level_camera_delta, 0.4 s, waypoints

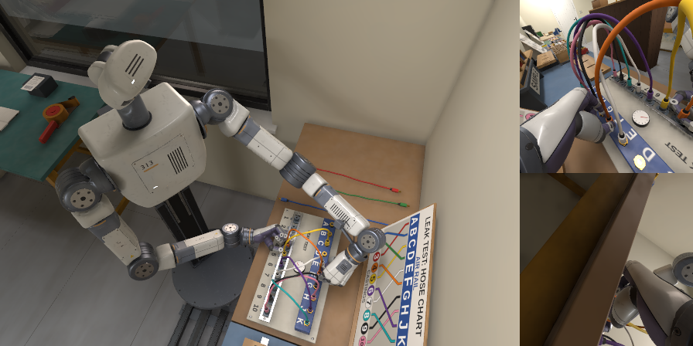R 14 1173 506, 75 9 -65, 66 -11 74, 0, tips 16 40 103, 18 61 109, 6 46 62, -10 44 56, -22 42 50. L 112 1135 397, -37 91 19, 59 7 80, 0, tips 18 -38 123, 16 -60 125, 7 -45 62, -10 -43 56, -22 -42 51. Base. Camera 1203, -7 81 58, 100 8 0

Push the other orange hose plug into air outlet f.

R500503499500500500500t500499500i500501500m500500500r500500500l500500500 L500500500500500500501t500501500i500499500m500500500r500500500l500500500 B500500500
